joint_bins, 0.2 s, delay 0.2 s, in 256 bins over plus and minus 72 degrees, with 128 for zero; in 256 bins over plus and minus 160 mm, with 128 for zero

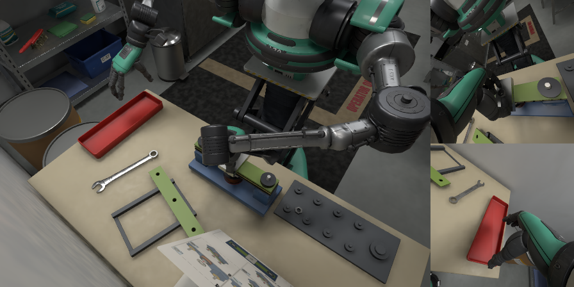R joints 87 102 -80 139 -118 64 -125, 404 -341 956, 0 1 -100, 98 -19 0, 96, tips 15 -12 123, 21 106 124, 4 106 125, -13 107 122, -28 104 102. L joints 101 29 -95 80 129 -98 -106, 444 75 953, 0 0 -100, 93 36 0, 16, tips 17 -25 106, 17 -69 107, 6 -43 74, -10 -40 66, -22 -40 60. Torso joints 233. Base. Camera 772 282 1542, -46 -38 -80, -60 80 -3

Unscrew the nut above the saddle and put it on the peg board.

128 128 128 128 128 127 128 255 128 128 128 128 128 128 128 128 128 128 128 128 128 128 128 128 127 128 128 128 128 127 43 128 128 128 128 128 128 128 128 128 128 128 128 128 128 128 128 128 128 128
